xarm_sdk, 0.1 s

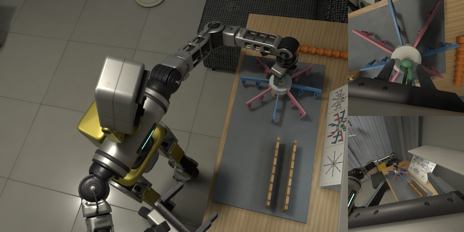R 374 -117 512, 23 93 -29, 97 -21 10, 110. L 374 527 146, 0 1 -100, 24 97 1, 58. Base. Camera 543 -226 1443, -33 28 -90, 85 50 -16
right.set_servo_cartesian([374.5, -117.3, 512.3, 160.3, -72.1, 96.6])
right.set_gripper_position(850)
left.set_servo_cartesian([373.6, 526.9, 145.8, 179.7, 0.0, 166.3])
left.set_gripper_position(447)
base.move(0.0, 0.0, 0.0)

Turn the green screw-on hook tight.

left.set_servo_cartesian([373.4, 526.6, 145.5, 179.7, 0.0, 166.0])
left.set_gripper_position(138)
